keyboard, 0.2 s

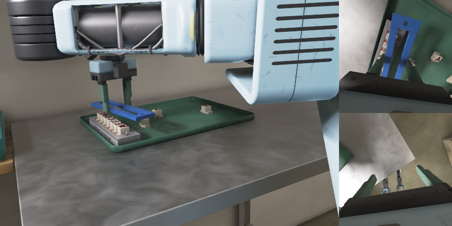R 508 -5 809, 0 100 0, 100 0 7, 110. L -149 192 815, 0 100 1, 76 0 65, 55. Base. Camera 263, -1 26 97, 100 5 0

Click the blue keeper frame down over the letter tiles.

L> a12 s20 e7 x9
